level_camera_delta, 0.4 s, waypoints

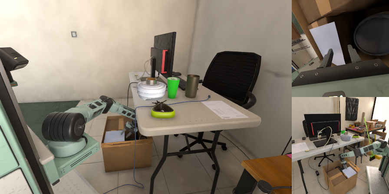R -176 762 937, -63 77 -10, 76 64 12, 48. Camera 1082, 1 38 92, 100 -2 0

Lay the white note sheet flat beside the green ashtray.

R479503496500499500500
